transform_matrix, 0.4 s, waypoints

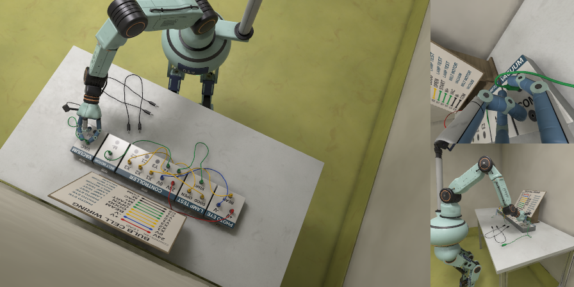R 484 -396 101, 87 -8 -49, -49 7 -87, 29, tips 0 29 102, 17 10 147, -17 10 147. Base. Camera 904 15 1531, -31 8 -95, -9 99 11
matrix: -0.102 -0.487 0.867 0.484 -0.995 0.066 -0.080 -0.396 -0.018 -0.871 -0.491 0.101; gripper: 0.029; thumb: 0.000 0.029 0.102; index: 0.017 0.010 0.147; middle: -0.017 0.010 0.147
base: 0.000 0.000 0.000

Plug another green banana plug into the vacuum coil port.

matrix: -0.102 -0.481 0.871 0.485 -0.995 0.061 -0.083 -0.396 -0.013 -0.875 -0.485 0.102; gripper: 0.026; index: 0.014 0.008 0.147; middle: -0.014 0.007 0.147
